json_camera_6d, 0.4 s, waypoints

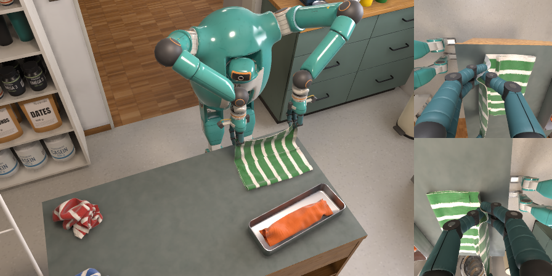R 123 17 1494, 3 71 71, -31 -66 68, 0, tips 0 -4 146, 12 4 147, -12 4 147. L 369 -54 1551, 4 71 70, 32 66 -68, 0, tips 0 2 145, 12 -1 146, -12 -5 147. Base. Camera 2101, -1 -66 -76
{"right": {"position": [0.123, 0.017, 1.494], "rotation": [-0.949, 0.244, -0.201, -0.315, -0.664, 0.678], "gripper": 0.000, "thumb": [0.000, -0.004, 0.146], "index": [0.012, 0.004, 0.147], "middle": [-0.012, 0.004, 0.147]}, "left": {"position": [0.369, -0.054, 1.551], "rotation": [0.945, -0.253, 0.206, 0.325, 0.657, -0.680], "gripper": 0.000, "thumb": [0.000, 0.002, 0.145], "index": [0.012, -0.001, 0.146], "middle": [-0.012, -0.005, 0.147]}, "base": [0.000, 0.000, 0.000]}

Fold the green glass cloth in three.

{"right": {"position": [0.133, 0.037, 1.472], "rotation": [-0.949, 0.245, -0.199, -0.316, -0.704, 0.636], "gripper": 0.000, "thumb": [0.000, 0.023, 0.128], "index": [0.012, -0.017, 0.135], "middle": [-0.012, -0.017, 0.135]}, "left": {"position": [0.378, -0.035, 1.530], "rotation": [0.945, -0.253, 0.207, 0.327, 0.704, -0.630], "gripper": 0.001, "thumb": [0.000, -0.024, 0.128], "index": [0.012, 0.018, 0.135], "middle": [-0.012, 0.017, 0.135]}, "base": [0.000, 0.000, 0.000]}
